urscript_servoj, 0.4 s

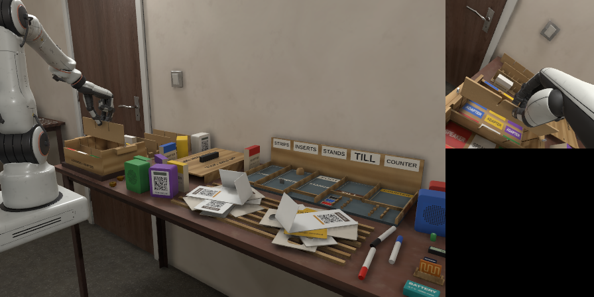R joints -45 -4 119 -57 49 61, 500 311 214, 9 2 -100, 100 -1 9, 0, tips 21 57 176, 34 76 178, 9 78 178, -14 61 80, -31 60 72. Torso joints 472. Base. Camera -315 -1089 470, 74 63 -25, 64 -77 -2
servoj([-0.7878, -0.0738, 2.0743, -1.0021, 0.8498, 1.0727])
rq_move(255)
set_thumb([0.021, 0.057, 0.176])
set_index([0.034, 0.076, 0.178])
set_middle([0.009, 0.078, 0.178])
set_ring([-0.014, 0.061, 0.080])
set_little([-0.031, 0.060, 0.072])
set_torso([0.472])
set_base([0.000, 0.000, 0.0000])

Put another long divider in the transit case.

servoj([-0.7767, -0.0855, 2.1125, -1.0080, 0.7922, 1.1293])
set_thumb([0.022, 0.076, 0.170])
set_index([0.032, 0.066, 0.174])
set_middle([0.009, 0.070, 0.174])
set_ring([-0.014, 0.061, 0.079])
set_base([0.000, 0.000, 0.0001])
